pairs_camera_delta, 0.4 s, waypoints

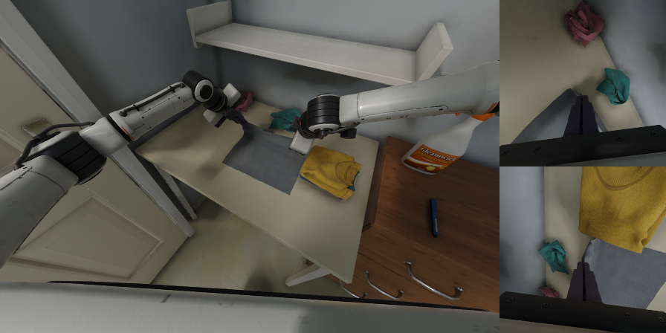R 165 -95 588, 7 3 100, -42 91 0, 2. L -26 -177 659, 41 10 91, 69 -68 -24, 2. Base. Head 3 52. Camera 1310, 0 -62 -78

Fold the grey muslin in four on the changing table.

R: position x=-27 y=+43 z=-23 rotation rx=+1.3 ry=+0.9 rz=-0.3 grip=+1 | L: position x=-23 y=+40 z=-21 rotation rx=-2.2 ry=-0.8 rz=+1.2 grip=+4 | base forward=+0 left=+0 turn_left=+0.0 | head pan=+0.1 tilt=-0.1
